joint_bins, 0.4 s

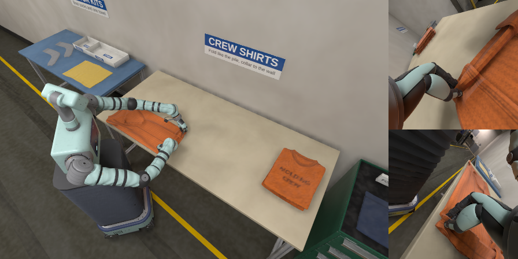R joints 58 16 -57 66 116 -91 -51, 427 33 16, 0 0 -100, -59 81 0, 4, tips 11 24 104, 18 40 105, 3 41 105. L joints 50 33 -38 59 89 -62 -18, 608 185 16, 1 0 -100, -66 75 -1, 2, tips 12 -27 105, 18 -41 105, 3 -41 105. Torso joints 276. Base. Camera 487 -869 1317, 12 63 -77, 97 -23 -3

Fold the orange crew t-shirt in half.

127 128 127 131 126 129 130 0 128 128 128 128 128 128 128 128 128 125 131 128 133 128 128 130 0 128 128 128 128 128 128 128 128 128 128 128 128 128
